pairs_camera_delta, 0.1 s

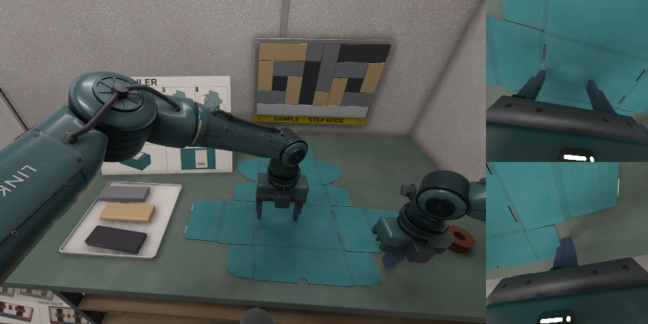R 315 211 498, 0 77 64, 100 4 -4, 0. L 86 132 586, 0 77 63, 100 4 -5, 80. Base. Camera 1380, 0 -78 -63

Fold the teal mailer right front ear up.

R: position x=+0 y=+20 z=+15 rotation rx=+0.1 ry=+0.0 rz=+0.0 | L: position x=+0 y=+20 z=+16 rotation rx=+0.2 ry=+0.1 rz=-0.1 | base forward=+0 left=+0 turn_left=+0.0
